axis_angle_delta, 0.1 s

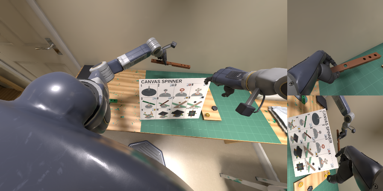R 481 -78 334, 38 -13 -92, 32 95 0, 47, tips 15 5 124, 14 89 125, 6 44 74, -10 40 66, -21 39 59. L 683 241 202, 20 -35 -92, -91 -42 -4, 8, tips 15 -31 124, 15 -63 125, 7 -45 63, -10 -43 56, -22 -42 51. Base. Head 34 57. Camera 91 42 676, 45 30 -84, 56 -83 0

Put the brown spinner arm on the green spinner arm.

right position: 0.0 0.0 0.0; rotation: -0.73 0.58 0.36 0.1; gripper: 4.7; thumb: 0.0 0.0 0.0; index: 0.0 -0.1 0.0; middle: 0.0 0.0 0.0; ring: 0.0 0.0 0.0; little: 0.0 0.0 -0.1
left position: 0.0 0.0 0.0; gripper: 0.0; thumb: 0.6 -3.6 -1.7; index: 0.7 3.7 -2.0; middle: 0.0 0.1 0.1; ring: 0.0 0.0 0.0; little: 0.1 0.1 0.0
base: 0.7 -5.0 5.3
